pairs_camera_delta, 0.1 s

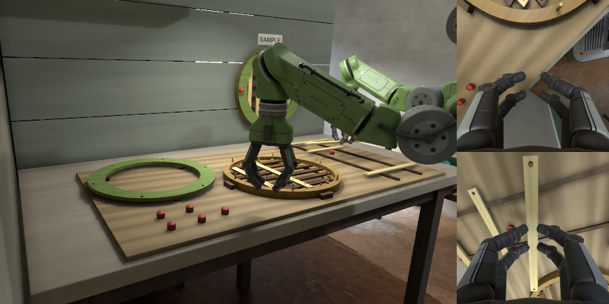R 422 -45 1271, -3 97 26, 30 26 -92, 12, tips 18 -14 146, 18 14 146, -18 14 146, -18 -14 146. L 90 68 773, -3 97 25, 95 10 -30, 24, tips 18 20 147, 18 -20 146, -18 -19 146, -18 20 146. Base. Camera 350, 3 -97 -25

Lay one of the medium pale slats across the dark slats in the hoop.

R: position x=-27 y=+7 z=-29 rotation rx=-0.6 ry=+9.2 rz=+2.4 grip=-12 thumb thumb_x=+0 thumb_y=+14 thumb_z=-6 index index_x=+0 index_y=-22 index_z=-10 middle middle_x=+0 middle_y=-22 middle_z=-11 ring ring_x=+0 ring_y=+22 ring_z=-10 | L: position x=+0 y=+0 z=+0 thumb thumb_x=+0 thumb_y=+1 thumb_z=+0 index index_x=+0 index_y=+0 index_z=+0 middle middle_x=+0 middle_y=+0 middle_z=+0 ring ring_x=+0 ring_y=+1 ring_z=+0 | base forward=+0 left=+0 turn_left=+0.0
